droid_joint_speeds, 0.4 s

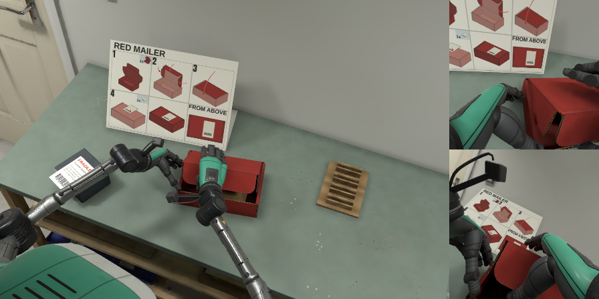R joints 59 22 -59 89 6 -40 62, 664 45 127, 49 37 -79, 80 16 58, 96, tips 15 -9 122, 21 106 124, 4 106 125, -13 107 122, -28 103 103. L joints 59 36 -50 81 56 -56 71, 656 120 65, 5 -67 -74, -91 -34 24, 96, tips 19 13 122, 21 -97 126, 4 -106 126, -12 -107 122, -28 -104 102. Torso joints 236. Base. Camera -111 -311 1280, 59 22 -78, 38 -93 3

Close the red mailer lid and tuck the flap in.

[-0.15, 0.18, 0.06, 0.47, -0.05, -0.24, 0.04, 0.00, 0.000, 0.000, 0.000, 0.000, 0.000, 0.000, 0.000, 0.000, 0.000, 0.000, 0.000, 0.000, 0.000, 0.000, 0.000, 0.00, 0.00, 0.00, 0.00, 0.00, 0.00, 0.00, 0.12, 0.001, 0.001, -0.003, 0.001, -0.009, -0.002, 0.000, 0.000, 0.000, 0.000, 0.000, 0.000, 0.000, 0.000, 0.000, 0.000, 0.000, 0.000, 0.000]
